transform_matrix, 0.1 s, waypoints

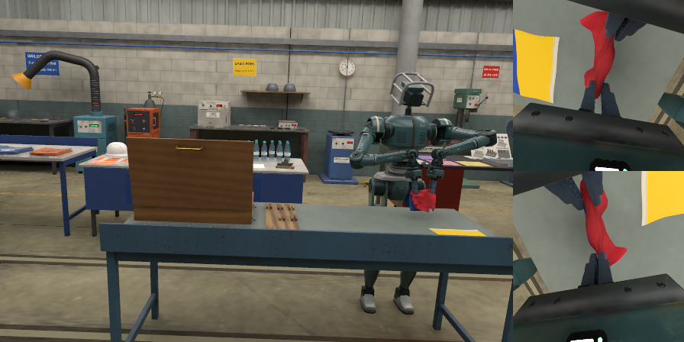R 406 -60 147, 15 13 -98, 99 0 15, 3. L 410 30 152, 17 -14 -98, -99 0 -17, 12. Base. Camera 2493 -961 663, -98 0 -20, 0 100 3
right matrix: -0.023 0.988 0.150 0.406 0.992 0.004 0.129 -0.060 0.127 0.152 -0.980 0.147; gripper: 0.003
left matrix: -0.025 -0.986 0.166 0.410 -0.990 0.002 -0.140 0.030 0.137 -0.168 -0.976 0.152; gripper: 0.012
base: 0.000 0.000 0.000

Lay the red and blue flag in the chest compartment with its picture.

right matrix: -0.026 0.984 0.177 0.444 0.991 0.003 0.132 -0.060 0.130 0.179 -0.975 0.186; gripper: 0.005
left matrix: -0.028 -0.982 0.189 0.449 -0.990 0.002 -0.138 0.029 0.135 -0.191 -0.972 0.191; gripper: 0.008
